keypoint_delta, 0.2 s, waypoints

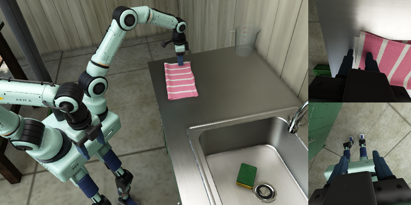R -276 641 498, 0 100 0, -59 0 -81, 59. L 55 804 1189, 0 100 5, 1 5 -100, 30. Camera 1733, -8 68 73, 99 12 0

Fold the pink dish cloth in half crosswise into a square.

R500500500 L500503500501500509501500493
